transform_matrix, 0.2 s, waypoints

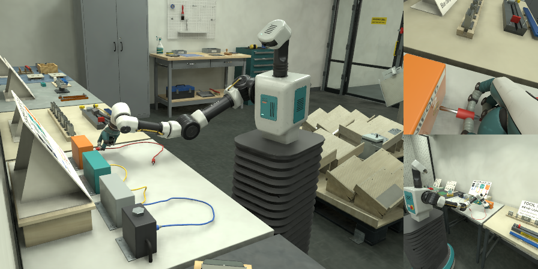R 625 -517 28, 39 -1 -92, -38 -91 -15, 3, tips 19 33 107, 23 56 109, 7 45 63, -10 43 55, -22 42 51. Base. Camera 1358 832 612, -68 -66 -32, -71 71 3
matrix: 0.837 -0.385 0.388 0.625 -0.412 -0.911 -0.013 -0.517 0.359 -0.149 -0.922 0.028; gripper: 0.003; thumb: 0.019 0.033 0.107; index: 0.023 0.056 0.109; middle: 0.007 0.045 0.063; ring: -0.010 0.043 0.055; little: -0.022 0.042 0.051
base: 0.000 0.000 0.000

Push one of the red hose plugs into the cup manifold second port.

matrix: 0.836 -0.384 0.391 0.634 -0.412 -0.911 -0.015 -0.518 0.362 -0.149 -0.920 0.029; gripper: 0.001; thumb: 0.020 0.042 0.102; index: 0.021 0.044 0.102
